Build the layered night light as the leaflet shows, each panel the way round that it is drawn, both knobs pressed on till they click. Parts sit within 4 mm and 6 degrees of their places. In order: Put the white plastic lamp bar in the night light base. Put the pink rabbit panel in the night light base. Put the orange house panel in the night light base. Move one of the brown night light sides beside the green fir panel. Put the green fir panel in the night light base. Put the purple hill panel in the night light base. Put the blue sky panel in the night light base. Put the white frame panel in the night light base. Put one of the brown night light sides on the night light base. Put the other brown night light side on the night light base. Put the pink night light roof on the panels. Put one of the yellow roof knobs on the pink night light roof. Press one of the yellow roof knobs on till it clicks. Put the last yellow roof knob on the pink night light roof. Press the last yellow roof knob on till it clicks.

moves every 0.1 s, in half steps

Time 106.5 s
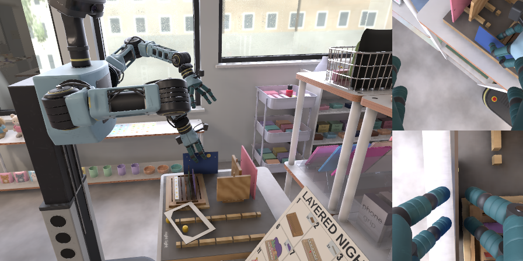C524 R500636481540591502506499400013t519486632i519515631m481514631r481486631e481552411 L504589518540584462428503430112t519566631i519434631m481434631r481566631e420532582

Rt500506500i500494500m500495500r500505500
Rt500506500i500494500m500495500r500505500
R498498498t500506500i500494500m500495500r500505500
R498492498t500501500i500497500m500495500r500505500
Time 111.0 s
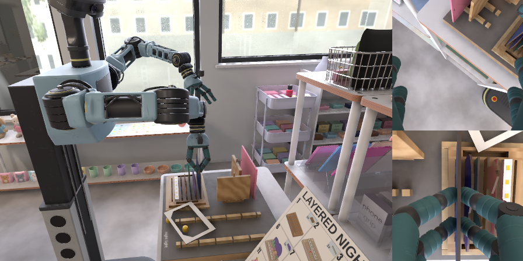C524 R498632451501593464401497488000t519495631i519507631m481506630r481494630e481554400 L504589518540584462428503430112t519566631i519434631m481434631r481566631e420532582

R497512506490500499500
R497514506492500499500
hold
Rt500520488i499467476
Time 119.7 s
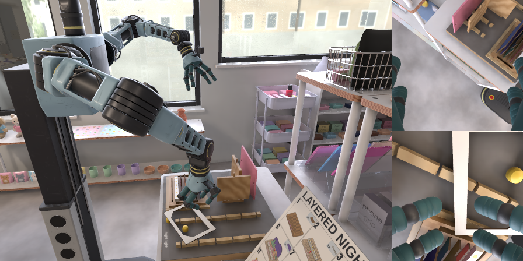C524 R499647415498600504415500447026t519480609i519522609m481522609r481478609e467544363 L504566518540584462428503430112t519566631i519434631m481434631r481566631e420508582

R494546497t500501500i500499500m500499500r500501500
Rt500502498i500496498m500496498r500504498
Rt500499501i500499501m500499501r500501501
Rt500499501
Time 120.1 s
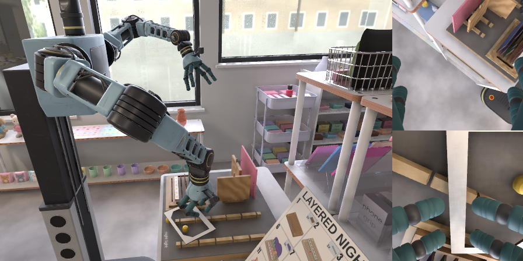C524 R498653414497600504416499446022t519481608i519519608m481519608r481481608e468547365 L504565518540584462428503430112t519566631i519434631m481434631r481566631e420508582

Rt500499501i500500501
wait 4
R498498502
Re505496507
hold
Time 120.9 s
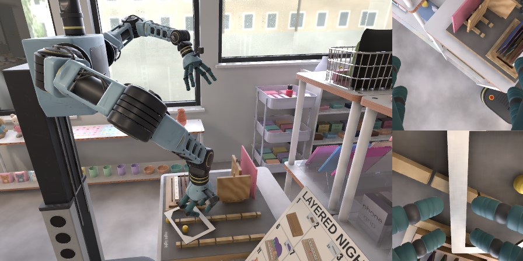C524 R498653415497600504416500446023t519480609i519520609m481520609r481480609e468547365 L504566518540584462428503430112t519566631i519434631m481434631r481566631e420508582

hold
hold
hold
R498508498
R498514498
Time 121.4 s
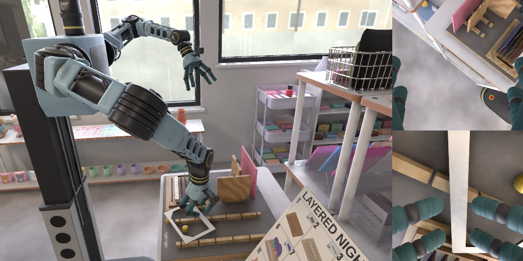C524 R498653415497600504416500446023t519480609i519520609m481520609r481480609e468546366 L504566518540584462428503430112t519566631i519434631m481434631r481566631e420508582

R496520498
R496520498
hold
hold
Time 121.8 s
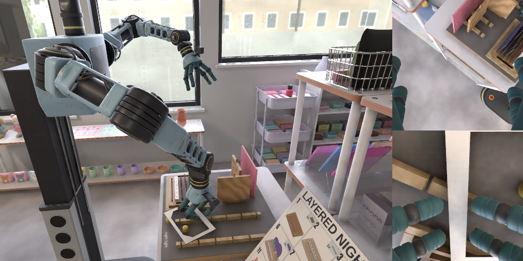C524 R498657414497600504416500446023t519480609i519520609m481520609r481480609e468548367 L504566518540584462428503430112t519566631i519434631m481434631r481566631e420508582

hold
Rt500505500i500495500m500495500r500505500
hold
R498500500t500505500i500495500m500495500r500505500
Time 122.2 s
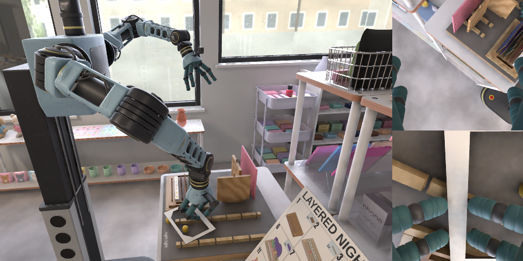C524 R498657414497600504416500446015t519485609i519516609m481516609r481484609e468548367 L504566518540584462428503430112t519566631i519434631m481434631r481566631e420508582

Rt500505500i500495500m500495500r500505500
Rt500505500i500495500m500495500r500505500
Rt500501500i500499500m500499500r500501500
Rt500501499i500498498m500497498r500502498
Rt500501498i500497497m500496496r500504497
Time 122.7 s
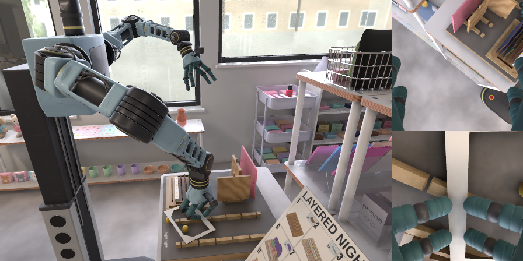C524 R498657414497600504416500446008t519488609i519512609m481513610r481487609e468548367 L504565518540584462428503430112t519566631i519434631m481434631r481566631e420508582

Rr500504497
R498496500
R498490500498500500500m500498499r500502499
R498484500t500502499i500496499m500497500r500503499
R496482500
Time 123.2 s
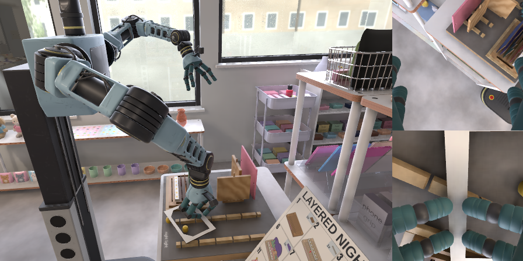C524 R498656415497600503416500446007t519488608i519512608m481512608r481488608e468548367 L504566518540584462428503430112t519566631i519434631m481434631r481566631e420508582

R496486498i500496498m500497499
R498492498r500503498
hold
Ri500496497
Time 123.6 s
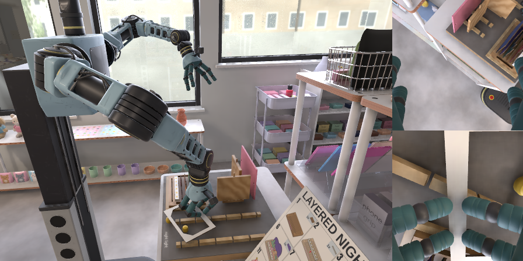C524 R498654414497600503416499446007t519488608i519511609m481512609r481488608e468547366 L504565518540584462428503430112t519566631i519434631m481434631r481566631e420508582

hold
hold
L500496500490492501500t500488500i500512500m500512500r500488500
L502490500478484502500
L506484503464474503500t500489500i500511500m500511500r500489500
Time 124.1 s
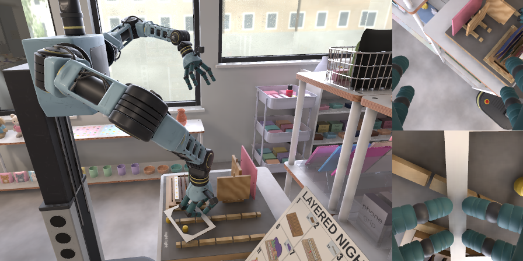C524 R498654414497600503416499446007t519488608i519511609m481512609r481488608e468547366 L504565518541582460431499428098t519557632i519442632m481442632r481558632e419509583

L508480503452466501500t500489499i500510499m500510499r500490499
L512474505443458503500t500489500i500511500m500511500r500489500
L513470507435454504500t500489500i500511500m500511500r500489500
L517466512431454503500t500488500i500512500m500512500r500488500
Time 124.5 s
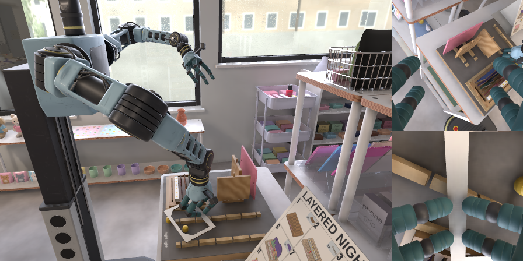C524 R498654414497600503416499446007t519488608i519511609m481512609r481488608e468547366 L507560518551566445451470418071t519542631i519456631m481456631r481544631e413516586

L517464514429454503500t500488500i500511500m500511500r500489500
L518464518429456505500t500488500i500511500m500511500r500489500
L518464520429456505500t500488500i500512500m500512500r500488500
L518464524429458505500t500488500i500512500m500512500r500488500
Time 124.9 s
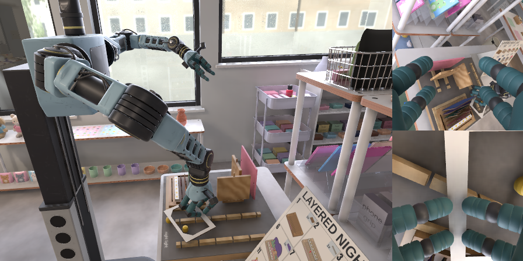C524 R498654414497600503416499446007t519488608i519511609m481512609r481488608e468547366 L510555521562547438470441425046t519529631i519467631m481467631r481533631e407524588

L517464528427458507500t500488500i500512500m500512500r500488500
Ri500495496 L517466532427460507500t500494500i500513500m500513500r500487500
L517470534425460507500t500495500i500506500m500506500r500494500
L516472538425462507500i500506500m500506500r500494500
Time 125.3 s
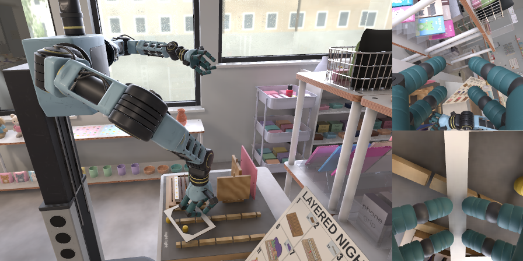C524 R498654414497600503416499446007t519488608i519511609m481512609r481488608e468547366 L515548526577521440490411456021t519518631i519481631m481481631r481519631e402531589

L514476542425462509500t500493498i500508497m500508497r500492497
L514482544425464509500t500499499i500502499m500502499r500498499
L512488541425466511500t500501500
L510492537423468509500i500498501m500498501r500502501
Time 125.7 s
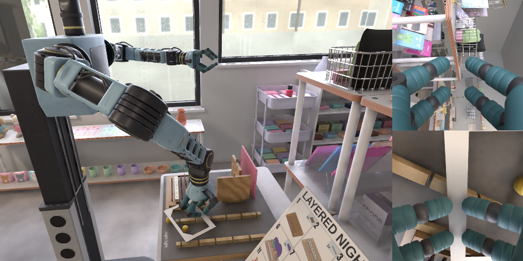C524 R498654414497600503416499446007t519488608i519511609m481512609r481488608e468547366 L518545533587504450500400492015t519515630i519484630m481484630r481516630e398539588

L509496535423470511500
L509502535421470510500e489614465
L507508535421472510500e492618455
L507516533421474510500e495622443
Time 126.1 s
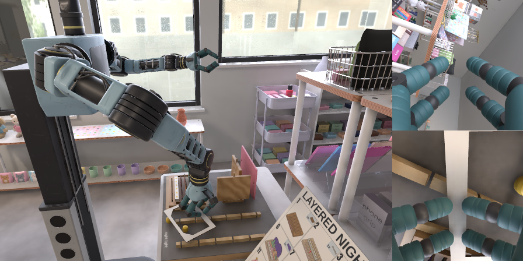C524 R498654414497600503416499446007t519488608i519511609m481512609r481488608e468547366 L520545540594491467504407537017t519517631i519483631m481483631r481517631e396557584

L507522531423474511500
L506528525420476512500
L504532520420476512500
L505538513420478514500
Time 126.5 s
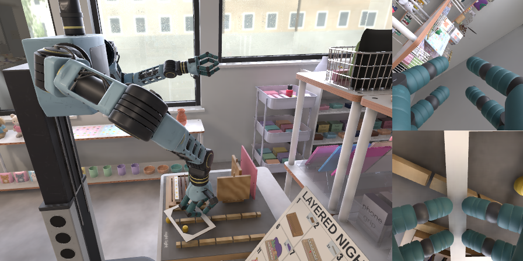C524 R498654414497600503416499446007t519488608i519511609m481512609r481488608e468547366 L522550546599488488502437578017t519517631i519483631m481483631r481517631e396575573

L503544506420478514500
L504548496420480514500
R498496500 L503552488420482516500
R498488500 L502554478422484517500e522568378
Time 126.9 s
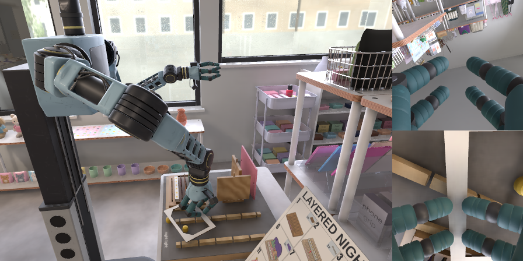C524 R498654414497600503416499446007t519488608i519511609m481511609r481488608e468547366 L523557546600494502496473596017t519517631i519483631m481483631r481517631e398589556

R498476500 L501558468422484519500e522558374
R498460500i500495495m500498499r500503499 L500558454422486521500e523546370
R498448502500502502500 L497558443421486523500
R502432504499506506500 L495558429423488525500
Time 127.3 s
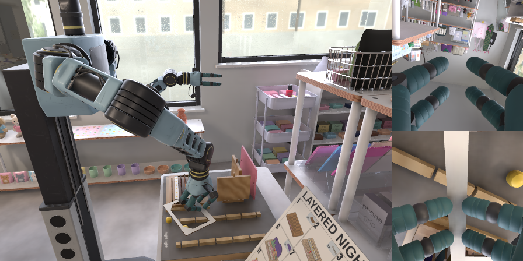C524 R498647414497600503415499447007t519488608i519511608m481511609r481488609e468544364 L523568539599511510488522597017t519517631i519483631m481483631r481517631e400598535

R503420508497508510500 L492558419423490527500
R507412515496514516500 L489554405425494529500
R510408521494518520500 L486548392425496531500
R513410527494522525500 L481542380426498533500e516494419
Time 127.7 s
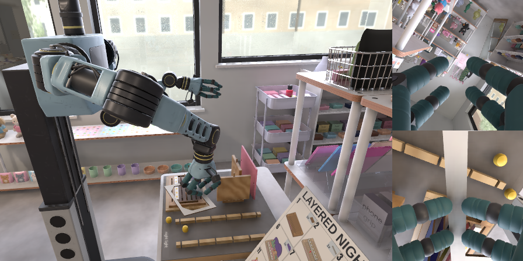C524 R499633416489599501412491454007t519488608i519511607m481511609r481488609e468538363 L522578522595530505477558578017t519517631i519483631m481483631r481517631e402599515

R517412530493526531500 L474534369428500535500e515494451
R517416534493530535500 L467526362432502538500e517498486
R516420538494532538500 L459518359438504538500e520498500
R514430540496532540500 L453508361444508539500e525498506
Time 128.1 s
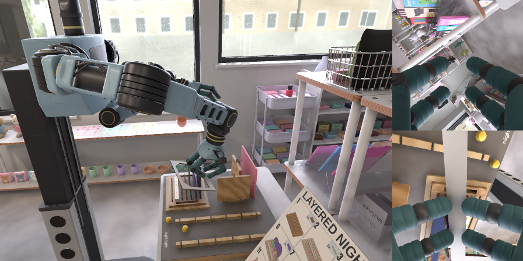C524 R502621421473596501409475468007t519488609i519511607m481511609r481488609e472535368 L517583502588547491465576555017t519517631i519483631m481483631r481517631e404598508

R514436538498534540500 L445500360448510539500e529498507
R512442537500534538500 L439492362454514538500e535498509
R513448535502534538500 L433486365458514538500e541498510
R511452535502532538500 L426480370464516537500e545496508
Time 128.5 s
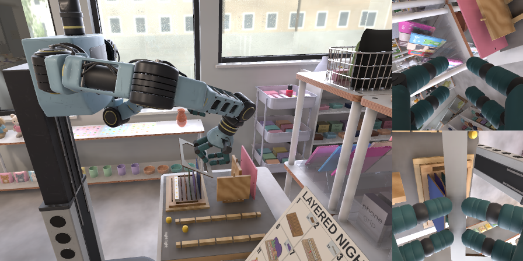C524 R504611427453588508412454485007t519488609i519511607m481511609r481488609e475535376 L508582478575559472451579536017t519517631i519483631m481483631r481517631e409598509

R508456537504532539500 L420474376468518535500e548494503
R506462537507530535500 L418472388473520534500e548492503
R505470535507528531500t500503498i500496498r500503497 L419470402479520530500e548490501
R503480526508524525500 L431474423486518525500e546490504
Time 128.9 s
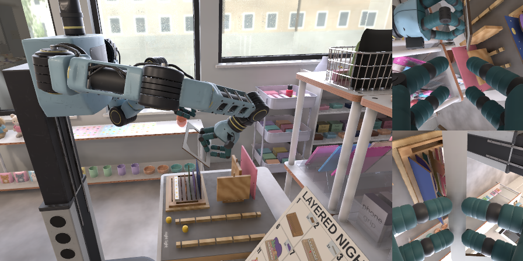C524 R506604433437575522423436499007t519488609i519511607m481511609r481488609e478538383 L493577457558567454438573528017t519517631i519483631m481483631r481517631e416597509

R502488520506520521500 L445480444490514519500e539490508
R501494514 L465488468e527494509
hold
hold
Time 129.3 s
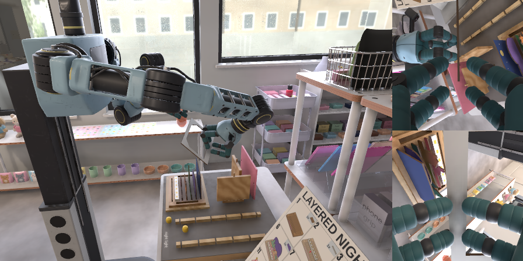C524 R507603436434569528428430503007t519488608i519511608m481512609r481489608e478540386 L487575451552569450434570529017t519517631i519483631m481483631r481517631e421596510

hold
hold
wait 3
R496500502 L499500506
hold
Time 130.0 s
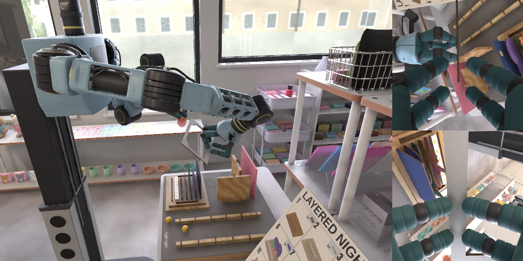C524 R507603436434569528428430503007t519488608i519511608m481512609r481489608e478540386 L487576451551569449434570529017t519517631i519483631m481483631r481517631e421596510

L497500506
R496498502
hold
R496498502
hold
L500502500498500500500
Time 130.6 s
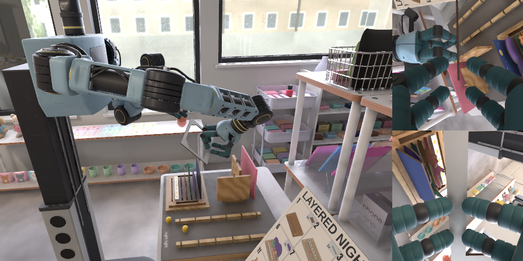C524 R506603436434569528428430503007t519488608i519511608m481512609r481489608e478540386 L488576451551569449434570529017t519517631i519483631m481483631r481517631e421596511

L503510494496498500500
L507518491496496502500
L511522485
L516524483
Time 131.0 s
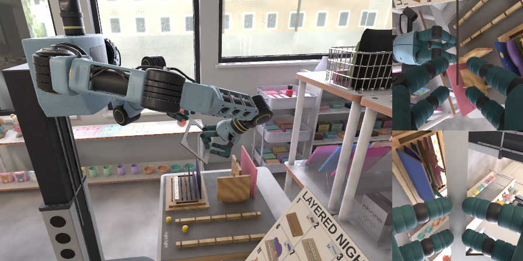C524 R506603436434570528428430503007t519488608i519511608m481512609r481489608e478540386 L489578450552569449433570527017t519517631i519483631m481483631r481517631e419596510

L518524482
L518524484
L516524483
L511520487
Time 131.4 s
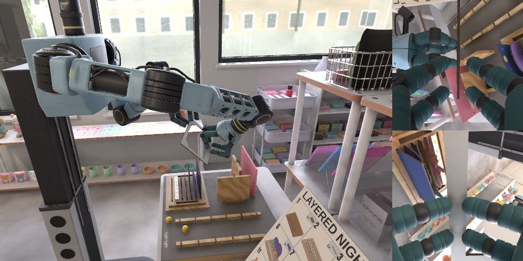C524 R506603436434569528428430503007t519488608i519511608m481512609r481489608e478540386 L492582447552569449433570527017t519517631i519483631m481483631r481517631e420596510

L507512493
hold
hold
L498500502t500495500i500505500m500505500r500495500
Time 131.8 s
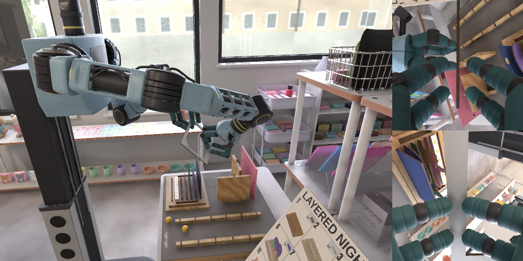C524 R506603436434569528428430503007t519488608i519511608m481512609r481489608e478540386 L493584446552569449433570527017t519517631i519483631m481483631r481517631e420596510

hold
Lt500495500i500505500m500505500r500495500
Lt500495500i500505500m500505500r500495500
Lt500495500i500505500m500505500r500495500
